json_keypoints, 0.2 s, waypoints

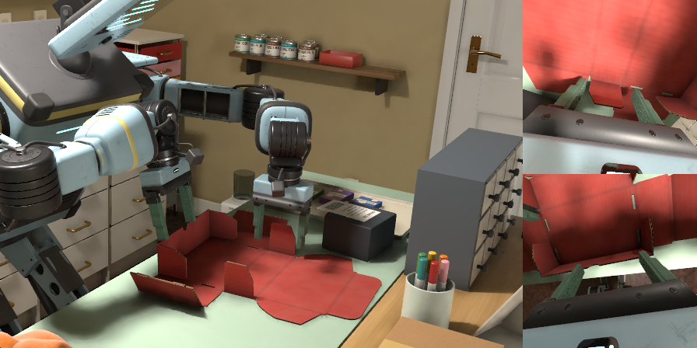R 455 -44 76, 26 4 -97, 15 -99 0, 98. L 597 114 36, 0 0 -100, -99 -15 0, 82. Base. Camera 1267 -1124 622, -48 82 -31, 85 52 6
{"right": {"points": [424.0, -48.2, 191.7, 446.1, 14.9, 75.8, 464.1, -102.2, 76.0]}, "left": {"points": [597.7, 113.2, 156.5, 546.9, 106.0, 36.7, 647.3, 121.2, 36.3]}, "base": [0.0, 0.0, 0.000]}

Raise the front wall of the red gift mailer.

{"right": {"points": [426.7, -47.6, 182.1, 447.8, 15.2, 65.9, 465.9, -101.8, 66.2]}, "left": {"points": [591.6, 113.1, 162.4, 538.9, 105.2, 43.5, 639.3, 120.4, 41.4]}, "base": [0.1, 0.0, 0.000]}
